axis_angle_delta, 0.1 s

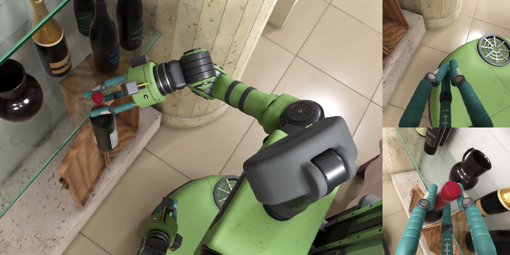R 472 12 611, 65 64 -41, 60 -11 79, 34. L 244 10 235, 20 -78 -59, -72 -52 45, 12. Camera 178 290 1386, 11 -41 -91, -84 -53 13

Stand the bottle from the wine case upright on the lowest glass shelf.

right position: 2.1 -2.0 6.0; rotation: 0.10 -0.13 -0.99 6.1; gripper: 0.0
left position: 0.0 0.0 0.0; rotation: 0.42 -0.91 0.03 0.1; gripper: 1.0
